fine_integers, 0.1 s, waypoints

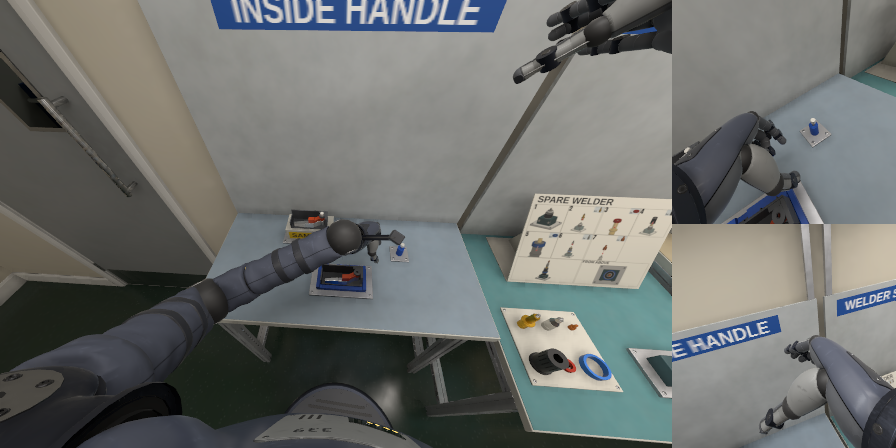R 490 -192 588, 56 59 -59, 82 -51 26, 96, tips 15 -12 123, 21 106 124, 4 106 125, -13 107 122, -28 104 102. L 515 -61 109, 0 -33 -94, -99 12 -4, 29, tips 15 -16 125, 15 -77 125, 6 -43 74, -10 -40 66, -21 -39 60. Base. Head 7 49. Camera 129 9 649, 65 8 -75, 13 -99 0
48952,-19164,58797,-22061,-14164,-12953,9600,1494,-1196,12309,2112,10564,12424,395,10617,12530,-1255,10667,12163,-2815,10435,10223,51484,-6107,10940,19133,-21761,3689,2887,1522,-1642,12455,1522,-7726,12541,577,-4332,7386,-953,-4003,6594,-2107,-3869,5956,0,0,0,1268,8492

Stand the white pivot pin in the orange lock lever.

48893,-19090,58820,-22045,-14175,-12963,9600,1493,-1193,12310,2113,10562,12425,393,10616,12531,-1256,10666,12164,-2816,10434,10224,53630,-8742,10737,18841,-22926,2891,2897,1529,-1626,12456,1511,-7767,12539,573,-4334,7386,-956,-4009,6594,-2086,-3861,5959,-5,1,2,1301,8492
